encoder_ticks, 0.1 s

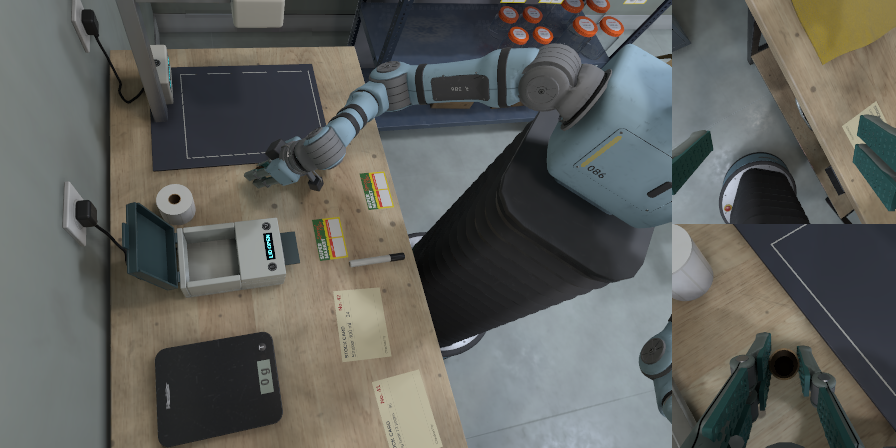R joints 10 55 92 22 -95 78, 354 -594 964, 9 -54 -84, -99 -16 0, 24. L joints 56 4 76 13 -114 -158, 565 206 1070, 30 -15 -94, 27 -93 24, 120. Torso joints 420. Camera 755 -302 1800, -43 -10 -90, -54 82 17
2158,2675,3094,2301,969,2931,24,2688,2098,2908,2200,754,249,120,420

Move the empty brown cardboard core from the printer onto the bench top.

2153,2659,3080,2284,987,2928,18,2688,2098,2908,2200,754,249,120,420
